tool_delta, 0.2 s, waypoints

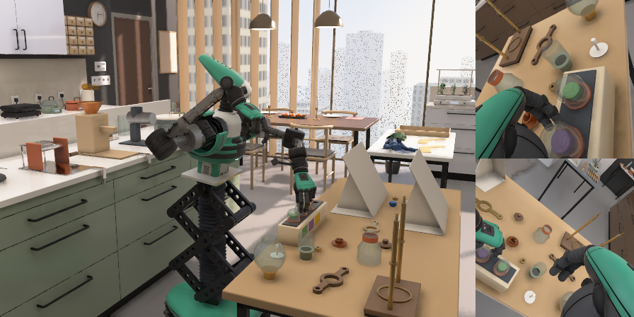R 61 293 1671, -1 100 0, 89 1 -45, 64, tips 15 7 124, 24 86 126, 7 86 125, -10 41 66, -22 39 59. L 248 579 1739, 0 100 1, -17 -1 98, 40, tips 15 -18 124, 23 -72 125, 6 -73 125, -10 -43 56, -22 -41 51. Base. Camera 1470, 0 21 98, 100 0 0

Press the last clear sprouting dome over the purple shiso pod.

R500500500500500500499t500500500i500501500m500500500r500500500l500501500 L500500500500500500492t500501500i500499500m500499500r500500500l501501501 B500500500
